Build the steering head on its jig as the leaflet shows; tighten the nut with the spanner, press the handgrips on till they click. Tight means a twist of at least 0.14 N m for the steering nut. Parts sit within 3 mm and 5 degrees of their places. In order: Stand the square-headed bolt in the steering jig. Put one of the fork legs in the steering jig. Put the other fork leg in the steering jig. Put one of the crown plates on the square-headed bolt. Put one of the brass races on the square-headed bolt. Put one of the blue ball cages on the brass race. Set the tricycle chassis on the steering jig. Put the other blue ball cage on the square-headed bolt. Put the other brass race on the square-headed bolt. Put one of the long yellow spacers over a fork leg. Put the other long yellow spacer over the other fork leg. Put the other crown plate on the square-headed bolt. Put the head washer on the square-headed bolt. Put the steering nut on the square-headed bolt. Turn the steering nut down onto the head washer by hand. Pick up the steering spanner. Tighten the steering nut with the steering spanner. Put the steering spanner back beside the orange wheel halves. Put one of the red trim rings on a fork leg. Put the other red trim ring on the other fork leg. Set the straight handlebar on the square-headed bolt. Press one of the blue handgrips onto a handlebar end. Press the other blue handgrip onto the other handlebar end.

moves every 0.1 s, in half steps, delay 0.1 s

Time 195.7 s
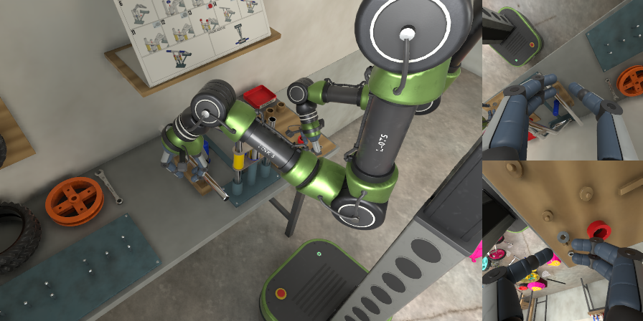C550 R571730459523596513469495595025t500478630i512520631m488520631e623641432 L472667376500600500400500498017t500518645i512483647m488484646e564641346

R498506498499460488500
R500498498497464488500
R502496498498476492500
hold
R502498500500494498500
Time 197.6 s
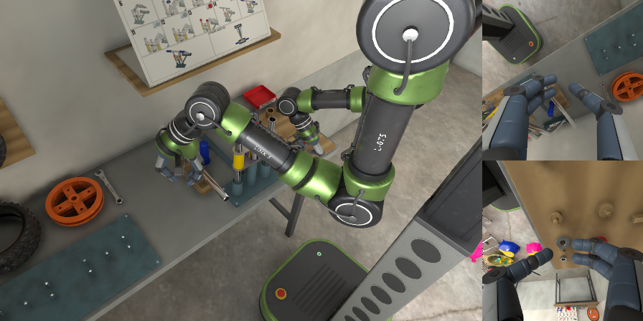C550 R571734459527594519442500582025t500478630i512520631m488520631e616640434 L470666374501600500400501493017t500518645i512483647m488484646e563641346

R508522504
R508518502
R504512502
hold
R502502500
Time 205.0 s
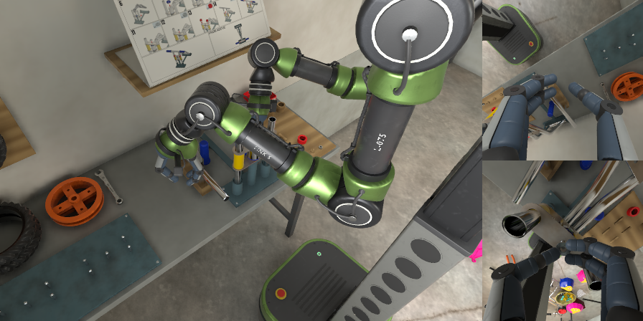C550 R517681424500600500505500600006t500488629i512513631m488510631e603637431 L470666374501600500400501493017t500518645i512483647m488484646e563641346

R504518500
R504522500
R502522500
R502520500t500503498i500497498
Rt500501500i500499500m500499500
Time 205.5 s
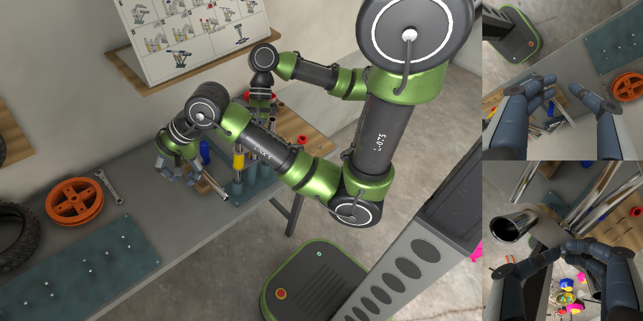C550 R517685424500600500505500600006t500488629i512513631m488510631e603637431 L470666374501600500400501493017t500518645i512483647m488484646e563641346

Rt500499500i500501500m500501500
R502502500t500498500i500502500m500503500
Rt500496500i500504500m500504500
Rt500495500i500505500m500505500
Rt500491501i500506500m500508500
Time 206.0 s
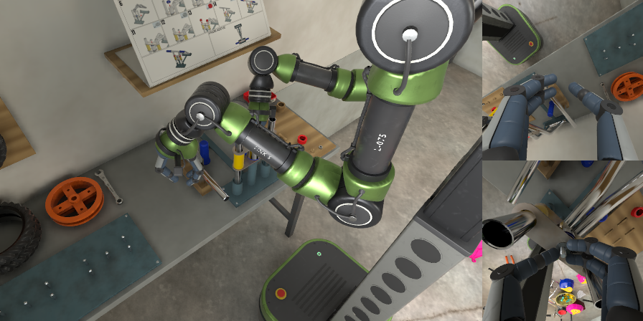C550 R517686424500600500505500600009t500487629i512515631m488512631e603637431 L470666374501600500400501493017t500518645i512483647m488484646e563641346

Rt500490501i500504500
Rt500491501i500502500
hold
Rt500496501
hold
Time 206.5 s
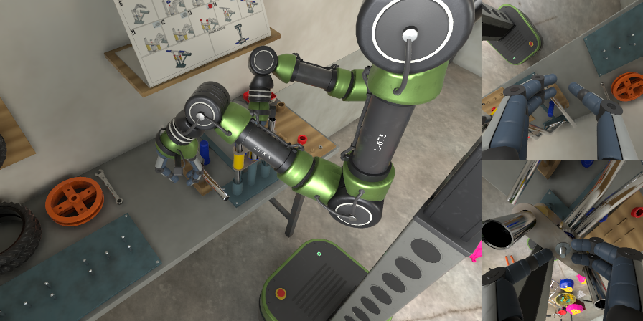C550 R517686424500600500505500600026t500476629i512520631m488520631e603637431 L470666374501600500400501493017t500518645i512483647m488484646e563641346

Rt500499501
hold
Rt500500501
hold
Rt500501501
R504488500
R504466500t500501501
R509444482504502500500t500501499i500498499m500499499
R521432453508504500500t500502500i500499500
R548446437510506501500
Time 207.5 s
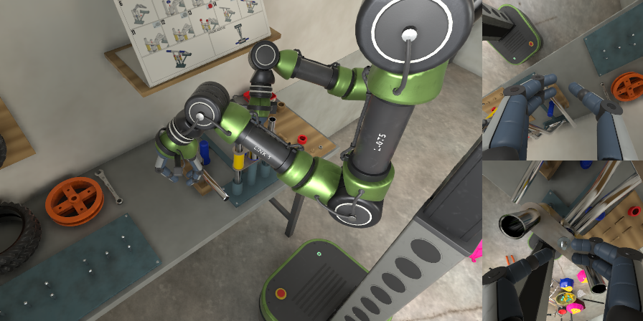C550 R517681423500600501506499600024t500478630i512519631m488519631e603637431 L470667374501600500400501493017t500518645i512483647m488484646e563641346

R583476445508506498500t500501500
R610512468504506498500
R622540497500506498500
R621558521498506500500 L504498502
R616568539496504500500
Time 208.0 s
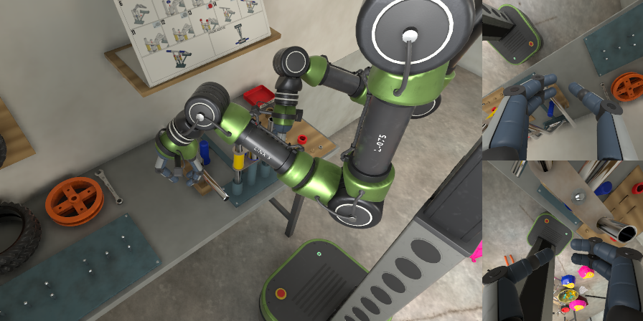C550 R535680416501600505510495599023t500479630i512519631m488519630e618641427 L470666374501600500400501493017t500518645i512483647m488484646e563641346

R609574550496504500500
R603576558496504500500
R599578564496504500500
R594578570496502500500
R588580573
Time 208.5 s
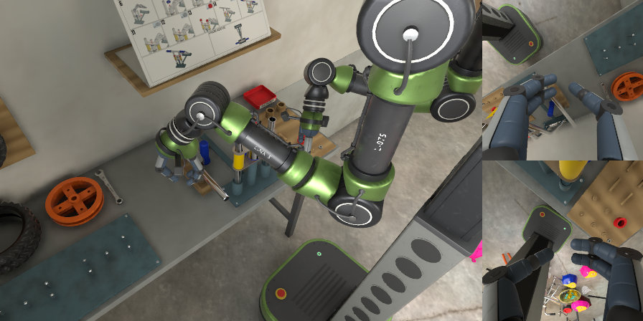C550 R556695427501600502513498599023t500479630i512519631m488519630e641642425 L470666374501600500400501493017t500518645i512483647m488484646e563641346

R584580579498502500500
R577580585
R573580588
R569580592500500500500
R565580596
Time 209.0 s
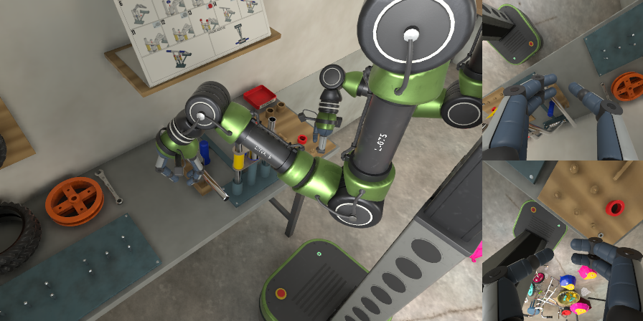C550 R572712444500600500514500599023t500479630i512519631m488519630e648640419 L470666374500600500400500493017t500518645i512483647m488484646e563641346

R556576599500500500500
R550572599
R539560588502500500500
R530548570
R519530547
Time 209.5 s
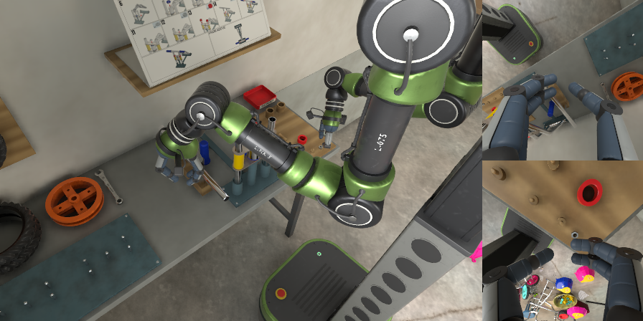C550 R582726463499600499514501599023t500479630i512519631m488519630e640641419 L470666374501600500400501493017t500518645i512483647m488484646e563641346

R511516525
hold
hold
R502498500
hold
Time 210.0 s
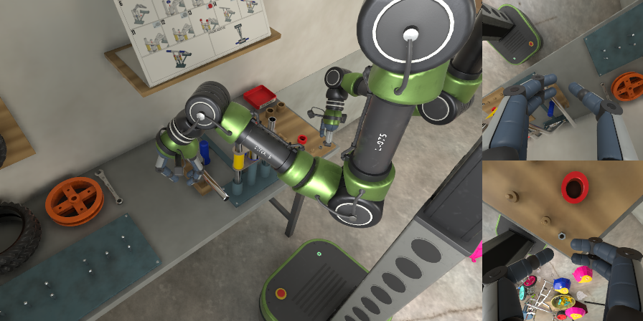C550 R584729467500600500514501599023t500479630i512519631m488519630e637642422 L470666374500600500400500493017t500518645i512483647m488484646e563641346

R502502500t500501500
R500514498500506500500i500499500
R498528498502512500500
R498534498502514500500
R500534498502514500500
R502530498
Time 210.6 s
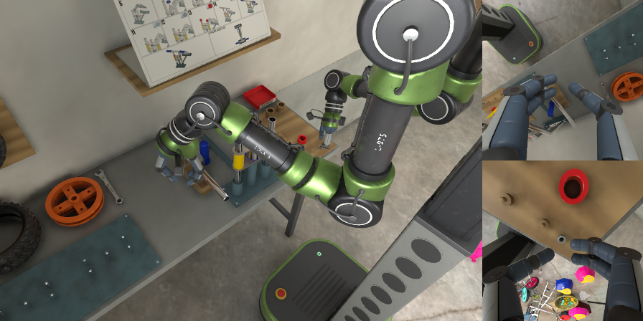C550 R584733467500600500518500598021t500480630i512518631m488519630e636642422 L470666374501600500400501493017t500518645i512483647m488484646e563641346

R502526498t500504500i500496500m500496500
R502524498t500505500i500495500m500495500
R502520498t500505500i500495500
R500514500t500505500i500495500m500495500
Rt500505500i500495500m500495500
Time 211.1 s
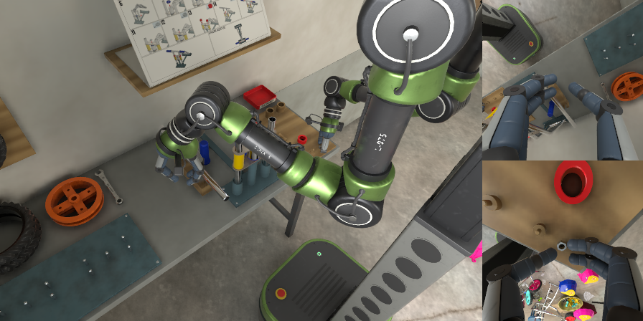C550 R584739467500600501522499597013t500484630i512514631m488515630e635642424 L470666374501600500400500493017t500518645i512483647m488484646e563641346

Rt500505500i500495500m500495500
R502500498t500499500i500500499m500495500
Rt500499500i500500499m500495500
Rm500495500
Rt500501500i500499500m500501500
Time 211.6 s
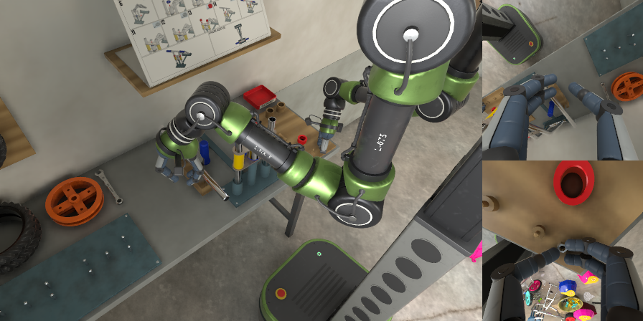C550 R584739467500600501522499597006t500487630i512512631m488508630e635642424 L470666374500600500400500493017t500518645i512483647m488484646e563641346

Rt500503498i500497499m500500499
Rt500504498
Rm500499499
R502494498i500497498
R502488498i500496498
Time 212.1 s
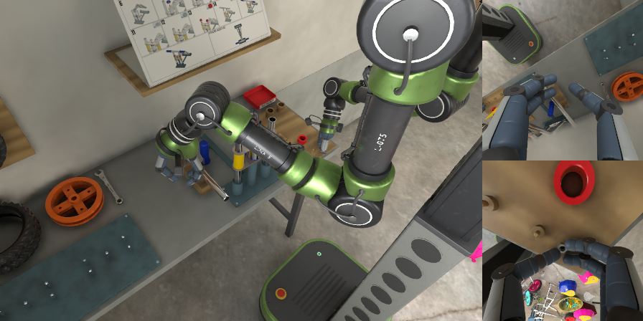C550 R584739467500600501522499597003t500489628i512512631m488507630e635642424 L470666374501600500400501493017t500518645i512483647m488484646e563641346

R502482500
R500478500t500501500
R500478500
R500480498m500499500
R502486498i500498499m500500501
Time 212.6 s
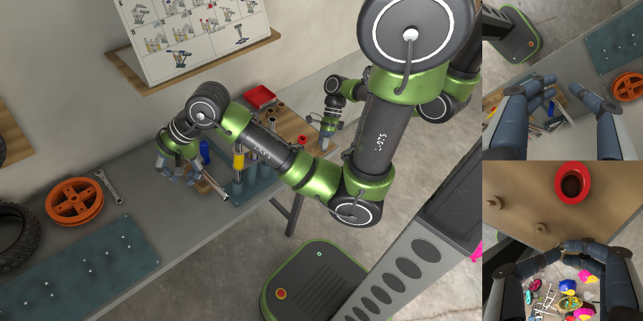C550 R584736467500600501522499597002t500489629i512510630m488506629e636642423 L470666374501600500400501493017t500518645i512483647m488484646e563641346

Rt500501500
hold
hold
R493480486498500500500
R484460469
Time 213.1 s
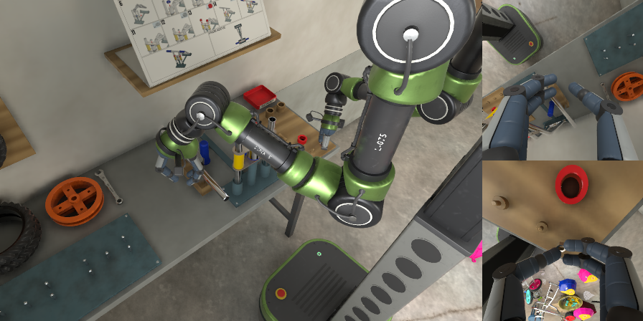C550 R584735467500600501522499598002t500489629i512510630m488507630e636642422 L470666374501600500400501493017t500518645i512483647m488484646e563641346

R469432450496502500500
R458412435
R448400427
R442394423498500500500t500502499i500498500m500499499
R438394420498500498500
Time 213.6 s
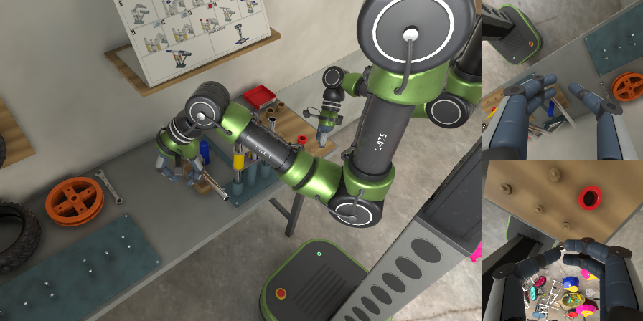C550 R577722458500600499523501597002t500489629i512510630m488507630e641641419 L470666374500600500400500493017t500518645i512483647m488484646e563641346

R434394422
R430398424498500498500t500503499i500497499
R428398424498500498500i500496498m500499500
R424400426498500498500
R420400427498500498500m500499500
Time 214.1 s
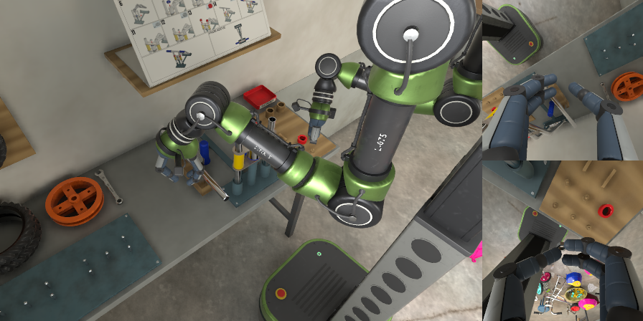C550 R564701442502600499523500597001t500490629i512511631m488506629e644641421 L470666374501600500400500493017t500518645i512483647m488484646e563641346

R416404429498498496500t500503498
R412406431498498496500m500499500
R406410434498496494500
R399416438498496492500
R389428448497494490500
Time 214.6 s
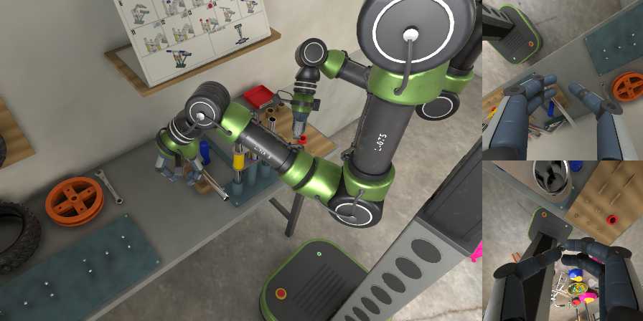C550 R546681428505600499522500598000t500490629i512511631m488504629e630642428 L470666374500600500400500493017t500518645i512483647m488484646e563641346

R380448461493492488500
R385484487489488485500
R397518510485486485500
R431538520487488489500
R461540518490494493500
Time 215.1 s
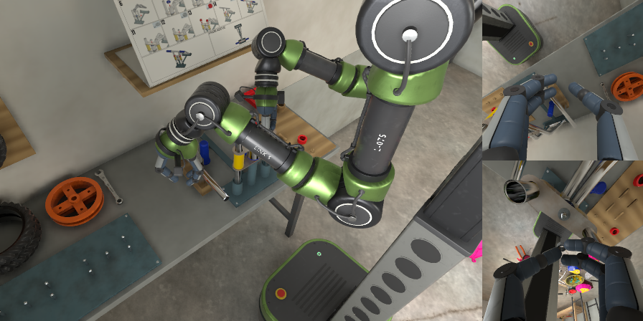C550 R523674422515599495515503599000t500490629i512511631m488504629e601637431 L470667374501600500400501493017t500518645i512483647m488484646e563641346

R485530511
hold
hold
hold
hold
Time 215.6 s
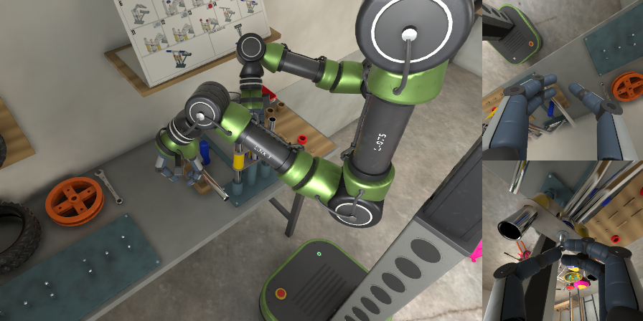C550 R518679425519598491513506599000t500490629i512511631m488504629e595634433 L470666374500600500400500493017t500518645i512483647m488484646e563641346

hold
hold
R504504500
R506510498
R506516498
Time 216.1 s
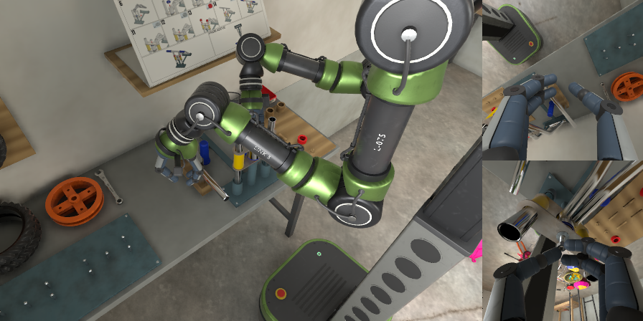C550 R517679425518598491513506599000t500490629i512511631m488504629e595634433 L470667374501600500400501493017t500518645i512483647m488484646e563641346

R504518500
R502518500
R502516500t500502499
R502512500t500501500i500499499
Rt500499500i500501500m500501500
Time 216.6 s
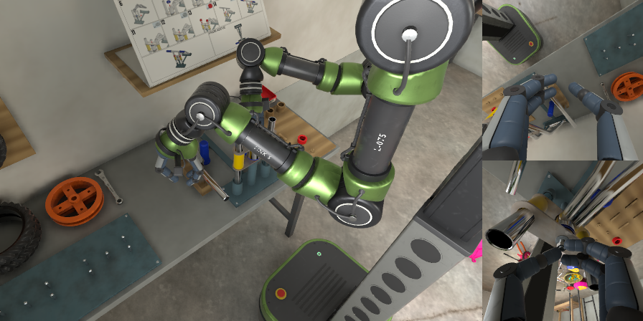C550 R518683425519598491513506599000t500490629i512511631m488504629e595634433 L470667374501600500400501493017t500518645i512483647m488484646e563641346

Rt500497500i500502500m500503500
R504502500t500496500i500504500m500504500
Rt500495500i500505500m500505500
Rt500491500i500507500m500511501
Rt500494500i500505500m500510501
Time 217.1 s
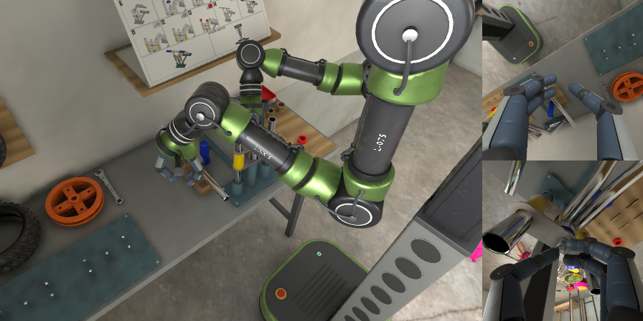C550 R518684425518598491513506599007t500486629i512514631m488508629e595634433 L470667374501600500400501493017t500518645i512483647m488484646e563641346

Ri500503500m500508501
hold
hold
hold
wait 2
R502480500
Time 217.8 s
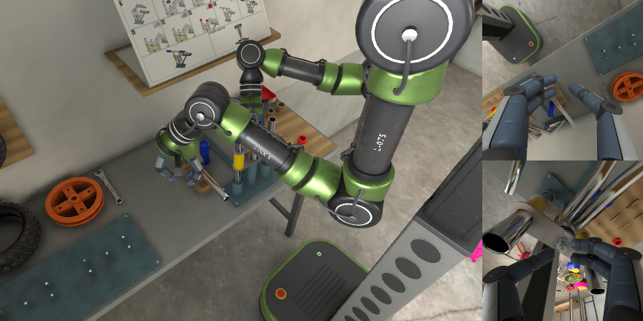C550 R518684425518598491513506599021t500480629i512519631m488518631e595634433 L470666374501600500400501493017t500518645i512483647m488484646e563641346

R502462500500502500500
R498446502502514502500
R496442508504528504500 L506498502i500501500
R499446516506540504500 L519500517500498502500
R506452526508544504500 L536502536500496500500
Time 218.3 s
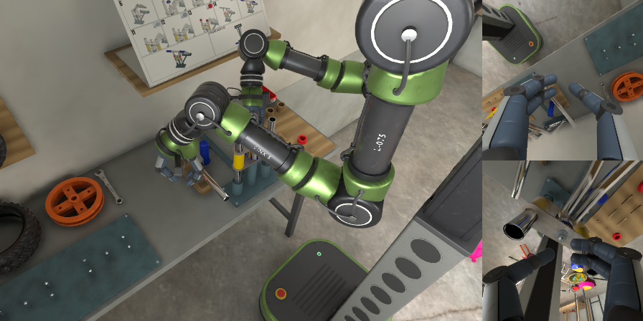C550 R517676425516598491522505597021t500480629i512519631m488518631e596634433 L470667374501600500400501493017t500518645i512483647m488484646e563641346

R518460537508546504500 L558502563500492500500
R529468546508546504500 L575500584500492500500
R541474558506546504500 L588496599500490500500
R546480565506546502500 L592492603500490500500
R554486573506546502500 L594488606500490500500
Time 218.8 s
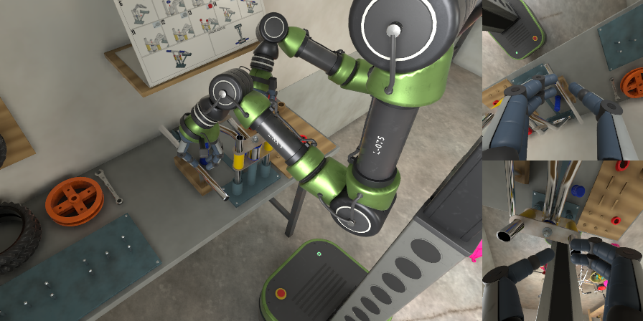C550 R521669434511599491552502586021t500480629i512519631m488518631e604637434 L483667389500600500401500488017t500518645i512484647m488484646e565641342

R558490579508546502500 L592484605500490500500
R563492584508546502500 L592484605502490500500
R567494588508546502500 L594488606502490498500
R569494590508546502500 L594502604502488498500
R571494592508546502500 L593516597500486498500
